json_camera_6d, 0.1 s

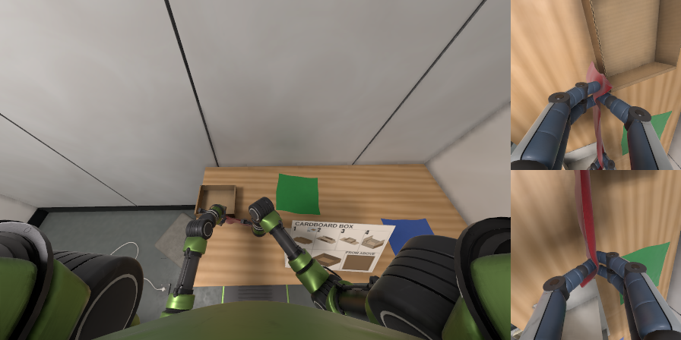R 27 265 842, 7 22 97, 15 -97 21, 0, tips 0 -6 146, 12 5 147, -12 6 147. L -164 238 860, 8 36 93, 33 -89 31, 0, tips 0 8 145, 12 -2 147, -12 -2 147. Base. Camera 971, 0 -56 -83
{"right": {"position": [0.027, 0.265, 0.842], "rotation": [-0.986, -0.134, 0.099, 0.152, -0.966, 0.208], "gripper": 0.000, "thumb": [0.000, -0.006, 0.146], "index": [0.012, 0.005, 0.147], "middle": [-0.012, 0.006, 0.147]}, "left": {"position": [-0.164, 0.238, 0.860], "rotation": [-0.940, -0.280, 0.193, 0.329, -0.890, 0.315], "gripper": 0.000, "thumb": [0.000, 0.008, 0.145], "index": [0.012, -0.002, 0.147], "middle": [-0.012, -0.002, 0.147]}, "base": [0.000, 0.000, 0.000]}

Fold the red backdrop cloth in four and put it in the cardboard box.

{"right": {"position": [0.027, 0.280, 0.845], "rotation": [-0.985, -0.135, 0.103, 0.154, -0.966, 0.206], "gripper": 0.001, "thumb": [0.000, 0.018, 0.132], "index": [0.012, -0.014, 0.137], "middle": [-0.012, -0.014, 0.137]}, "left": {"position": [-0.165, 0.252, 0.863], "rotation": [-0.940, -0.282, 0.194, 0.332, -0.889, 0.316], "gripper": 0.000, "thumb": [0.000, -0.015, 0.132], "index": [0.012, 0.017, 0.136], "middle": [-0.012, 0.016, 0.136]}, "base": [0.000, 0.000, 0.000]}
